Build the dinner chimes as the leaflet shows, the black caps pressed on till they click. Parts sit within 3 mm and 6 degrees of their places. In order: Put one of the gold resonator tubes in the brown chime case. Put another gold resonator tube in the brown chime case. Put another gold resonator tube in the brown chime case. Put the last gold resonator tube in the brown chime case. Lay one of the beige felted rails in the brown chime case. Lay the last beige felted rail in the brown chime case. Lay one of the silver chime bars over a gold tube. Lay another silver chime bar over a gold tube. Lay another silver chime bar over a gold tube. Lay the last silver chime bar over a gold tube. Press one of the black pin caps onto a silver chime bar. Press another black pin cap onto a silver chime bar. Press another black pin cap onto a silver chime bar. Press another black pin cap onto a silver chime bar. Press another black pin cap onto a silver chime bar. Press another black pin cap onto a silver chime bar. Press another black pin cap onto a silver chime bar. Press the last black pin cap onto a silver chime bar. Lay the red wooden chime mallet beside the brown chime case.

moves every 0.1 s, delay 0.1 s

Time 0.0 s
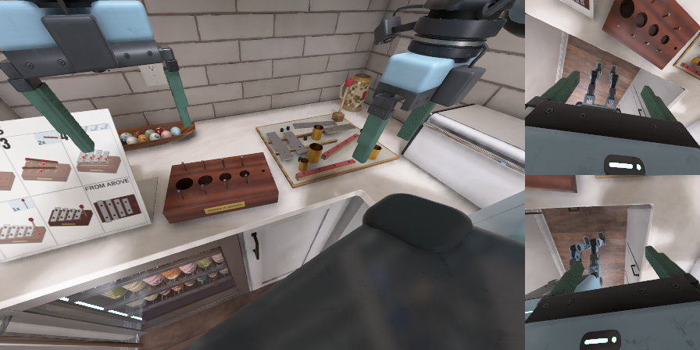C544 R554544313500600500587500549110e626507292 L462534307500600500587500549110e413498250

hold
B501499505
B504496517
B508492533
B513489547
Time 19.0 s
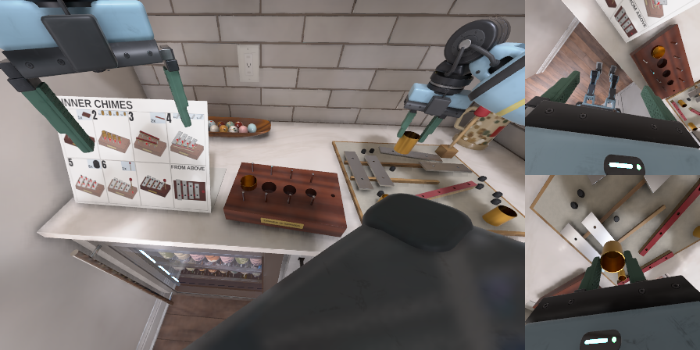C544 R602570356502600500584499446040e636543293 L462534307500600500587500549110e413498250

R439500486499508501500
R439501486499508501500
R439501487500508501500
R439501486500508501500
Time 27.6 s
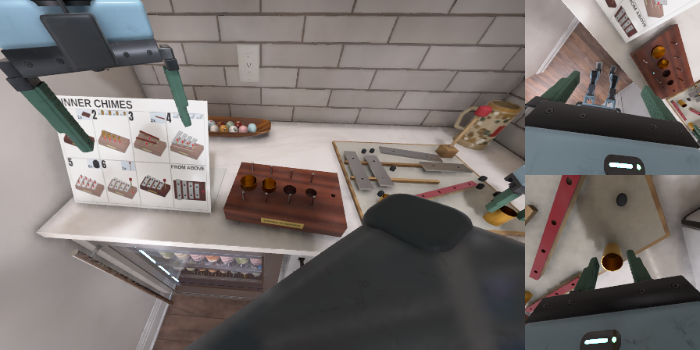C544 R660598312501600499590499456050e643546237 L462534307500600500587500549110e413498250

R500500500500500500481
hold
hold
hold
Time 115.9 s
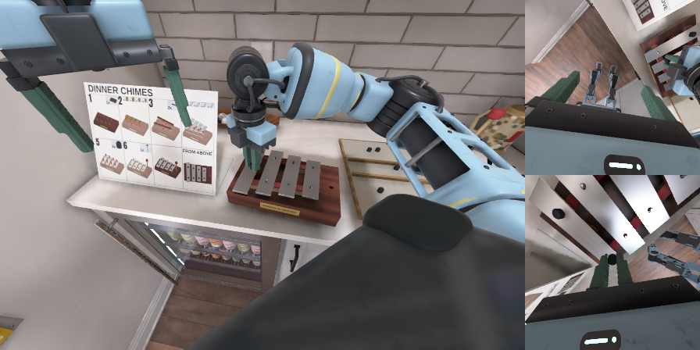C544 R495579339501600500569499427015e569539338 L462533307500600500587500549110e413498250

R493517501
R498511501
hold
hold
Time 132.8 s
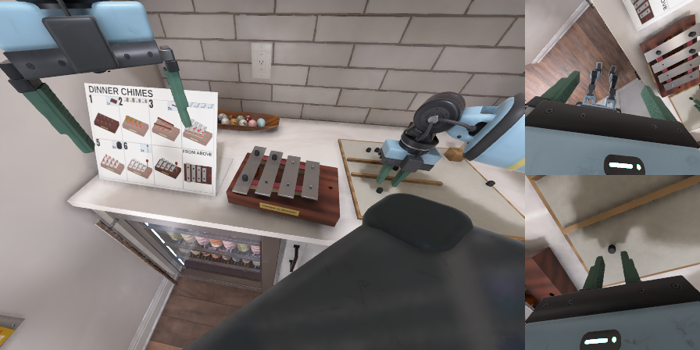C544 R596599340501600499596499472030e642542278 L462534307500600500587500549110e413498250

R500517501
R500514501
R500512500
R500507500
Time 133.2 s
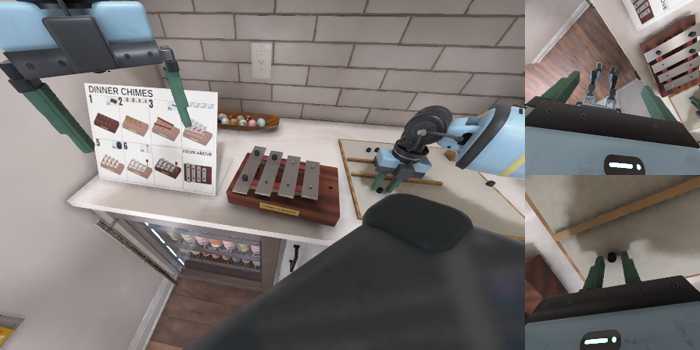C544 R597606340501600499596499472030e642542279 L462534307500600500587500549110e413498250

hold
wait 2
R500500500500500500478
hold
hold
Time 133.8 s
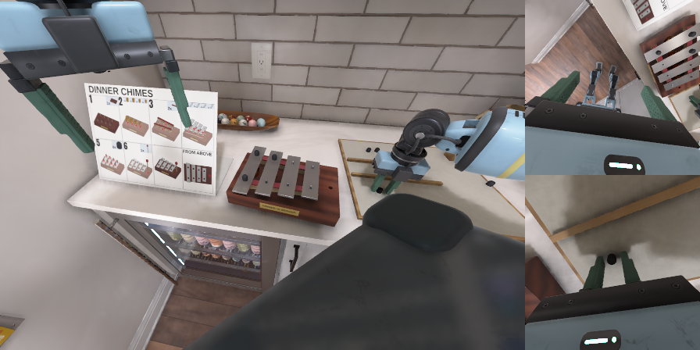C544 R597607340501600500596499472017e642542279 L462534307500600500587500549110e413498250

hold
R500493500
R500480500
R500465500e501504498
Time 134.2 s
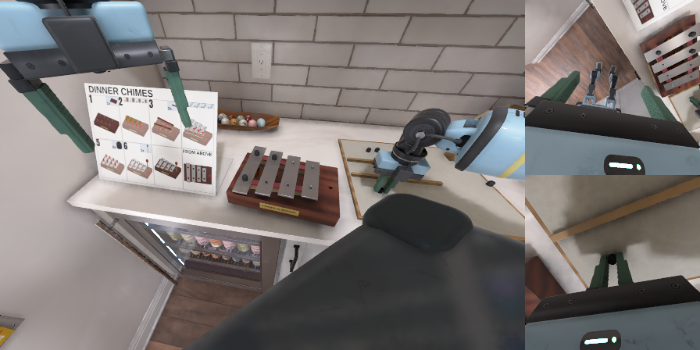C544 R597604340501600500596499472015e642542278 L462534307500600500587500549110e413498250

R500451500
R492448499
R476455498
R459470497
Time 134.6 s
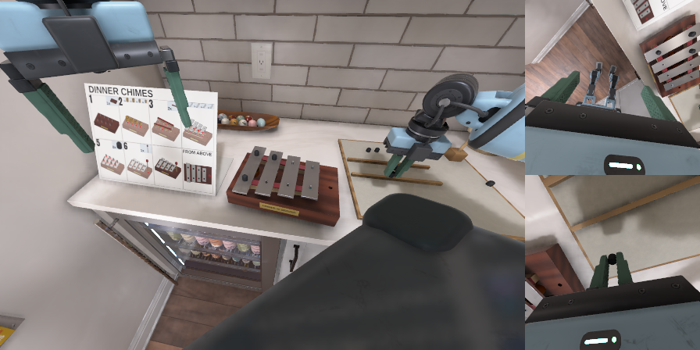C544 R594584340501600500596499472015e640543283 L462534307500600500587500549110e413498250

R446487497
R439498497
R438501496
R438500496
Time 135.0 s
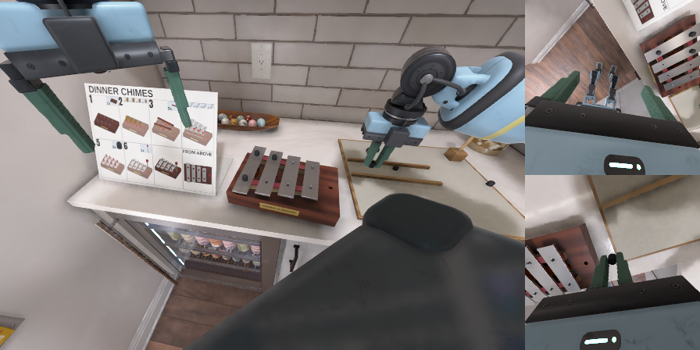C544 R570578339501600500596499472015e630543302 L462534307500600500587500549110e413498250

R438500496
R439500496e456499543
R439500496e453496539
R439499496
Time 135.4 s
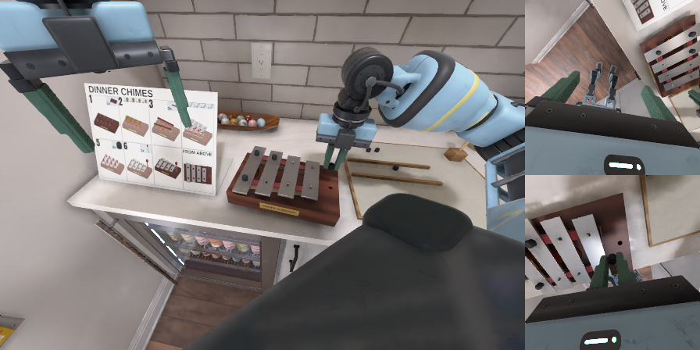C544 R542578338501600500596499472015e611542322 L462534307500600500587500549110e413498250

R439500496
R446500497
R456501497
R467503498
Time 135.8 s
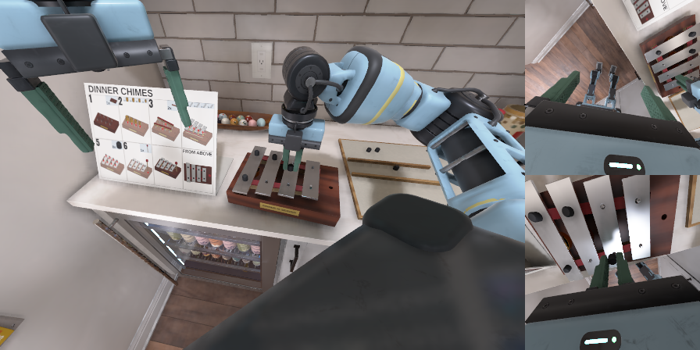C544 R517578337501600500596499472015e589542333 L462534307500600500587500549110e413498250

R476508499
R484513499
R491516500
R497513500
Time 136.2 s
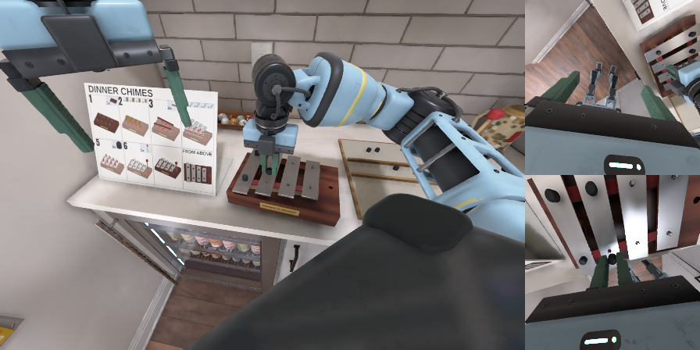C544 R507582336501600500596499472015e582544336 L462534307500600500587500549110e413498250

R500507500
hold
hold
hold
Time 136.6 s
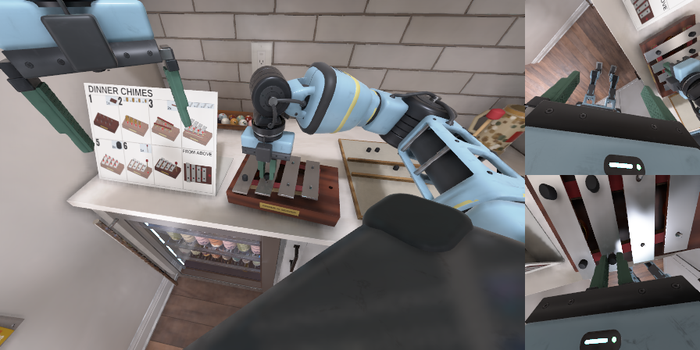C544 R507585336501600500596499472015e582545336 L462534307500600500587500549110e413498250

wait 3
R499502500
R498505500
R499507499
R500506500
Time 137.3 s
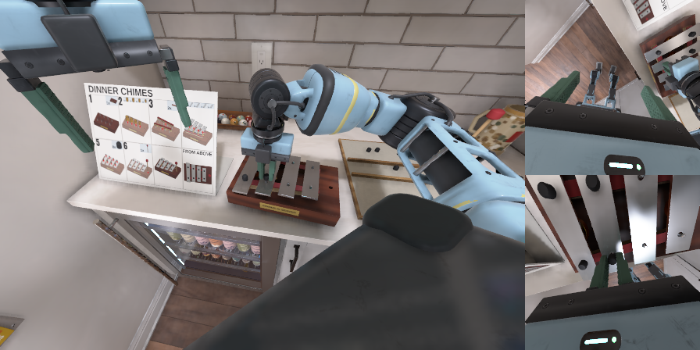C544 R506587336501600500596499472015e582546336 L462534307500600500587500549110e413498250

R500507500
R500508500
R500507500
R500507500
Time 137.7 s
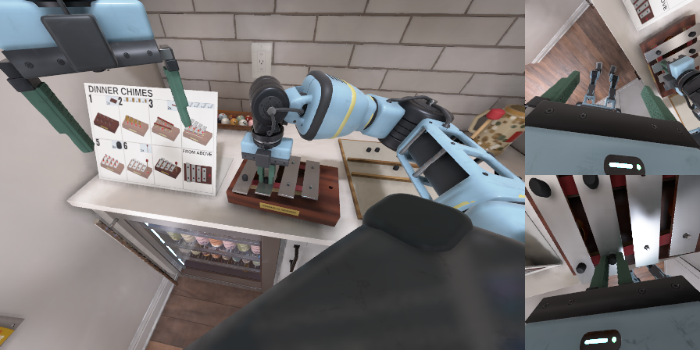C544 R506589336501600500596499472015e582547336 L462534307500600500587500549110e413498250

R500507500
hold
R500502500
R500498500
R500497500
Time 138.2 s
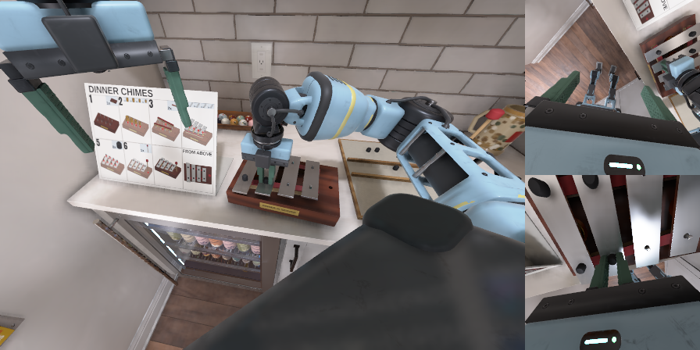C544 R506589336501600500596499472015e582547336 L462534307500600500587500549110e413498250

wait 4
R500500500
hold
hold
hold
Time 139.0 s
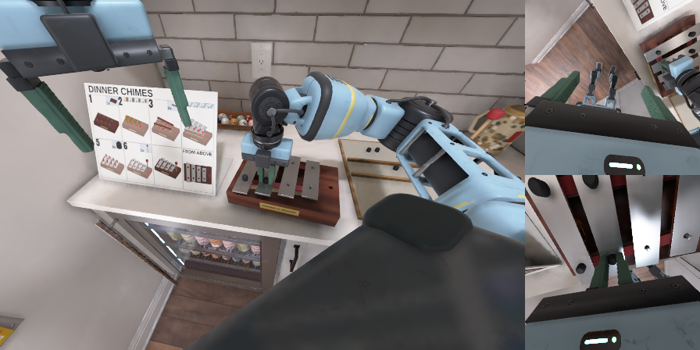C544 R506589336501600500596499472015e582547336 L462534307500600500587500549110e413498250

R500500500500500500510
R500500500500500500509
hold
hold
R501494500
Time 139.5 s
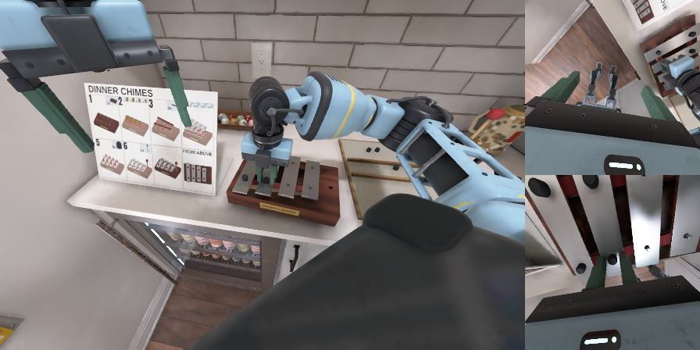C544 R506589336501600500596499472024e582547336 L462534307500600500587500549110e413498250

R504480500
R515473501500501500506
R537481503500502500500
R555491504500504500500
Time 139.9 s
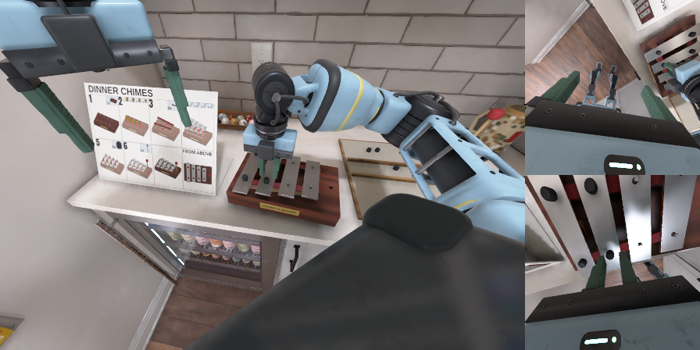C544 R512581337501600500596499471030e589544333 L462534307500600500587500549110e413498250

R563500504500507500500
R565504504500508500500
R564504504500508500500
R563504505500509499500
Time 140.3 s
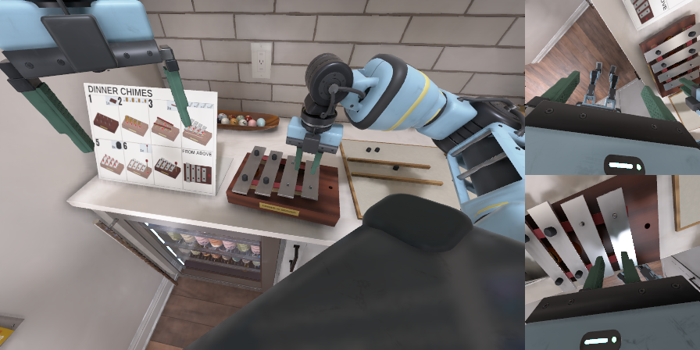C544 R539581338500600500592500461030e615545319 L462534307500600500587500549110e413498250

R563504505500509499500
R564505505500508500500
R564505504500508500500
R564504505500509500500e529497452
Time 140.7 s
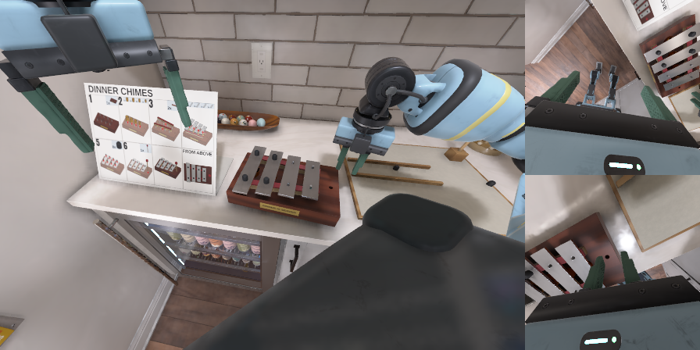C544 R568583339500600500586500450030e634542296 L462534307500600500587500549110e413498250

R563504505500509499500
R563504505500508500500
R564505505500508500500
R564504505500509499500
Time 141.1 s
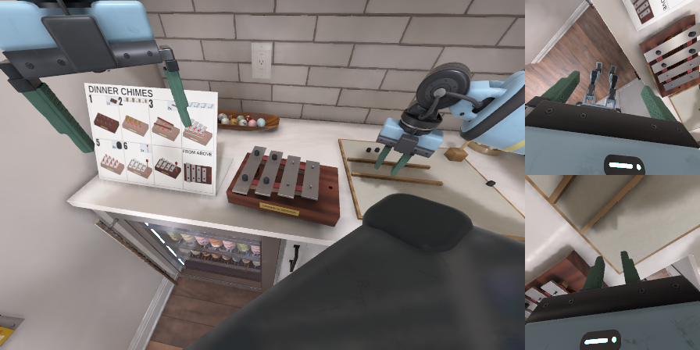C544 R596585341500600500579500439030e642541277 L462534307500600500587500549110e413498250

R564504505500509499500e506499475
R564504505500508500500e505503478
R564504505500508500500e503501484
R564504506500509499500e501498492
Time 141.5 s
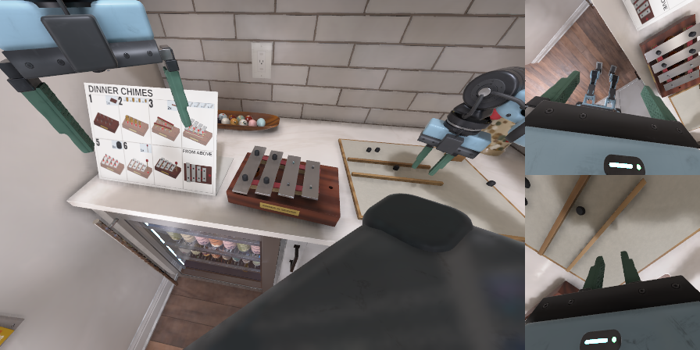C544 R625586342499600500570500429030e644541267 L462534307500600500587500549110e413498250

R564505506500509499500e500498497
R564504506501508499500e500500502
R564504506501508499500e499501508
R562505506500508499500e497501515
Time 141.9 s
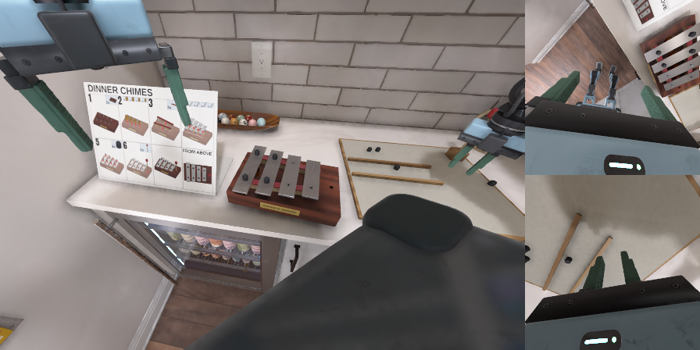C544 R654588343500600500561500420030e644541268 L462533307500600500587500549110e413498250

R557505505500508499500
R551503506501507500500
R545503506501506499500
R539504506500505499500
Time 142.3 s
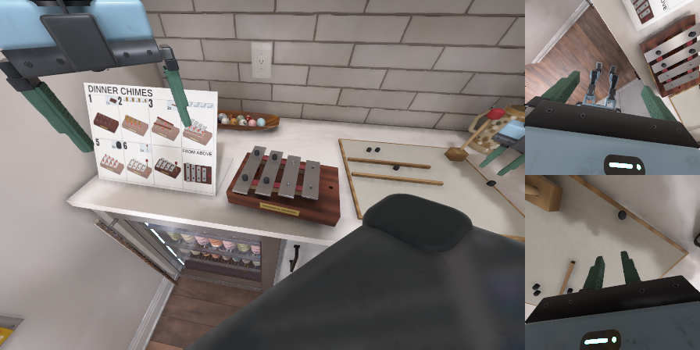C544 R679590344499600500551500414030e642541278 L462534307500600500587500549110e413498250

R529508505
R517514504500501499500
R508512503
hold
